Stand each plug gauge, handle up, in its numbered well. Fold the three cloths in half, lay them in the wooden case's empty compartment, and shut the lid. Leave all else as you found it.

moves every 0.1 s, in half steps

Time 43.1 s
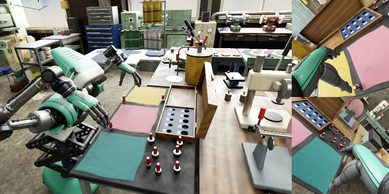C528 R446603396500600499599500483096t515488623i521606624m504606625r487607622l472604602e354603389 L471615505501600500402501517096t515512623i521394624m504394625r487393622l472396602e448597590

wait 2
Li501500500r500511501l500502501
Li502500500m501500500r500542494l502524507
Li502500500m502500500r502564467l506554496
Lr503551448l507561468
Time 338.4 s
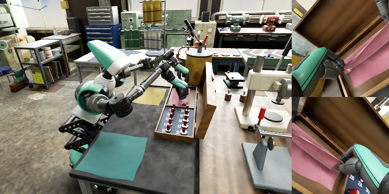C528 R551636498506600498599494485000t514540626i524549625m507553627r490543556l478542551e466615445 L561634547506600498408506539000t514454622i524447626m505448625r490457556l478458551e501623627

R483520507501500508500 L479526506503500508500
R485520505503500506500 L481522505501500506500
R487520504503500506500 L485520505501500506500
R488516502501500504500e495500495 L488518504
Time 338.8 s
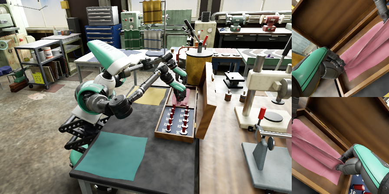C528 R547641499502600499599498485000t514540626i524549625m507553627r490543556l478542551e466617444 L557639548502600499408502539000t514454622i524447626m505448625r490457556l478458551e500624629

R490512502e495496497 L490516504501500504500
R492508503500500502500 L490512504
R494508503 L492508501
R496506501500500502500 L496506501
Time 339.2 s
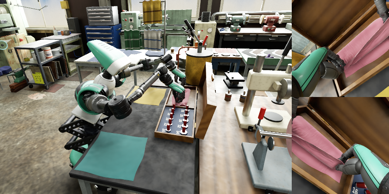C528 R546643500501600499599499485000t514540626i524549625m507553627r490543556l478542551e465617443 L556642549500600499408501539000t514454622i524447626m505448625r490457556l478458551e500626631

hold
hold
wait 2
R496498503499500494500 L498498500499500496500
R494496503498500488500 L494496501498500490500
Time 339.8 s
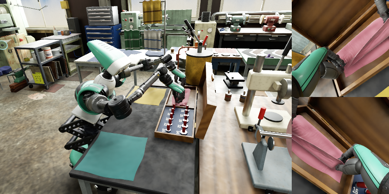C528 R546643500501600499599499485000t514540626i524549625m507553627r490543556l478542551e465617443 L556642549501600499408501539000t514454622i524447626m505448625r490457556l478458551e500626631

R488492504495500481500 L492494501495500481500
R485492505494500475500 L490492504494500475500
R485492505493500471500 L488492504493500471500
R485492505493500471500 L488490502491500471500
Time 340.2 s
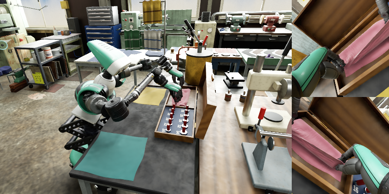C528 R544641500519598495597480486000t514540626i524549625m507553627r490543556l478542551e461618439 L554641549519598495410519538000t514454622i524447626m505448625r490457556l478458551e497628637

R485492505493500473500 L488492502491500471500
R485492505494500475500 L490494504493500473500
R488494504495500481500 L492494503495500481500
R492496503496500487500t502522492e493498495 L494496501496500488500
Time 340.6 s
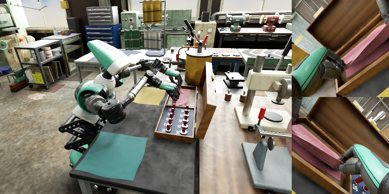C528 R542639501537592490592462487000t514540626i524549625m507553627r490543556l478542551e458619436 L553639549537593490415538537000t514454622i524447626m505449625r490457556l478458551e494630643

Rt502514495i499496499m498494496r500499502l500499501e496494499 L496498501499500494500t502496498i498505498m501501498r500501502l500501501e495496507
Rt501499498i500509500m499506498r500498506l501499503 Lt501509501i499493500m501492500r500502505l501502505
Rt501488499i501514500m499514499r500497507l501498507 Lt500518502i500485500m501485500r500504507l500501506
Rt501485499i500518500m500515499r500498507l500499505 Lt500519502i500485500m501486500r500502507l501502507
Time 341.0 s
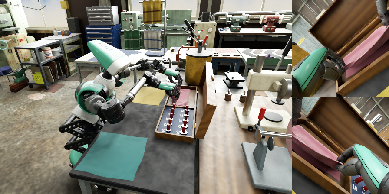C528 R541639501539591489591459487003t515538624i524555625m506558625r490541561l479540554e458618436 L553639549539591490416540536006t515462623i524441626m506441625r490459560l478460555e493630644

Ri500514500m500510500l500499503 Li500491499
R500500500t500494500i499506500l500500502 Lt500505500i500498499m500497500r500499503
Rt500499500r500500502 Lr500500502l500500501
Rl500500502
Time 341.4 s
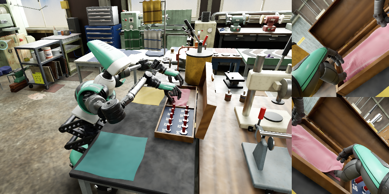C528 R542639501539591489591460487027t515526624i524568625m506568625r490540565l478539558e458619436 L553639549539592490416540536027t515474624i524432625m506432625r490460566l479461559e493630644

R496496501m500499500 L498496500
R492494501500500498500 L494494501500500498500
R488490502499500496500 L488490502499500496500
R485486505499500496500t500498500i500502500m500502500 L485486505497500496500t500502500i500498500m500498500
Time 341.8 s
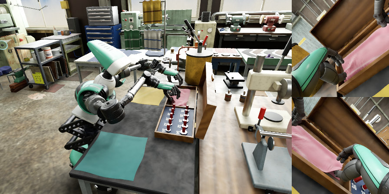C528 R540638501541591489590458487026t515526624i523568625m506567625r490540566l478539559e457618436 L551637550540591489417541536027t515474624i524432625m506432625r490460566l478461559e493630644

R479480506 L481480507
R475476508500500502500 L477476508500500502500
R473474509501500504500 L475474506503500504500
R473474507501500508500 L474472504503500508500
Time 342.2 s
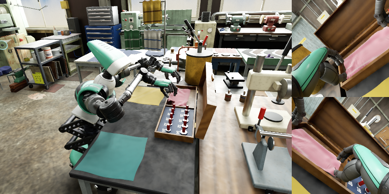C528 R535633503539591489590459487030t515524624i523570625m506569625r490540566l478539559e456616436 L546633551539591489416540536031t515476624i524430625m506431625r490460566l478461559e492628645

R473472507502500510500 L474474504502500510500
R473472507502500510500 L475472506502500510500
R473472509502500512500 L475472506504500512500
R475472506504500513500 L475472506504500513500
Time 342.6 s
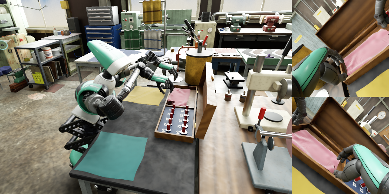C528 R529627505532594491593467486030t515524624i523570625m506569625r490540566l478539559e456613437 L541627552532594491413533537031t515476624i524430625m506430625r490460566l478461559e492624644

R475472506504500513500e495476507 L475472506505500515500
R475474506504500513500e497478507 L477474506504500513500e501476492
R475476506502500514500 L478476504504500513500
R479478506502500512500 L478478504502500512500
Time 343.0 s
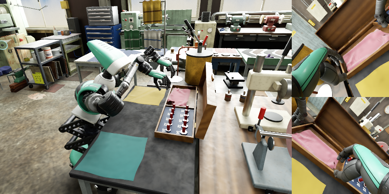C528 R523622506522597494596477486030t515524624i523570625m506569625r490540566l478539559e456609438 L535622554522597494410522538031t515476624i524430625m506430625r490460566l478461559e493620642

R482484503502500510500 L482484503502500510500
R486486502503500508500 L487486504501500508500
R490490502503500506500 L490490502503500506500
R494494501501500504500 L494492501
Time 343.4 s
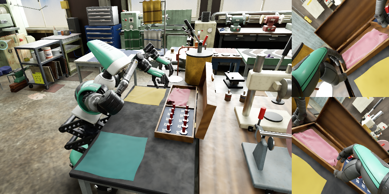C528 R520620507517598496597482485030t515524624i523570625m506569625r490540566l478539559e456608439 L533620554517598496409517538031t515476624i524430625m506430625r490460566l478461559e493618641

R496496501 L498496500500500502500
hold
hold
hold
R504500499t500495500i500505500m500506500 L502500498t500506500i500494500m500494500
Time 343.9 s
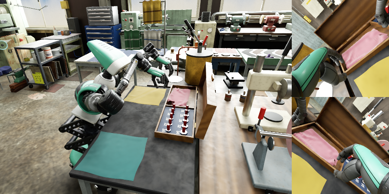C528 R520620507517598495597483485030t515524624i523570625m506569625r490540566l478539559e456607439 L532620554516599496409517538031t515476624i524430625m506430625r490460566l478461559e493618641

R510502496500500502500t500489500i500511500m500511500 L508502497t500512500i500488500m500488500
R517504495t500484500i500515500m500516500 L515504493500500502500t500516500i500484500m500484500
R523506494500500502500t500483500i500516500m500516500 L523506490t500516500i500485500m500485500
R529510491501500504500t500489500 L529508489500500502500
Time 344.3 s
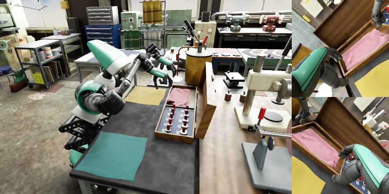C528 R524621506515599496598484486066t515507625i524587626m506587625r490540566l478539559e457608440 L536621553515599496409516538066t515494624i524412625m506413625r490460566l478461559e494618639

R533512491503500504500 L533512489501500504500
R539514490503500504500 L536514486503500504500
R540516487501500504500 L540516483503500504500
R540518487501500506500e509506505 L540518483501500504500
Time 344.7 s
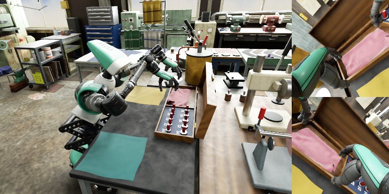C528 R532624503511599497598488485072t515503625i524590626m506590625r490540566l478539559e460611441 L544624550512599497409512539072t515497624i524410625m506410625r490460566l478461559e497619634

R541520489501500506500e509504507 L540520485501498504500e511500478
R543522489501502504500 L540522485501500506500e511502478
R544522487503502504500 L542522483501500506500e512502474
R542526487503500506500 L542526483501500506500
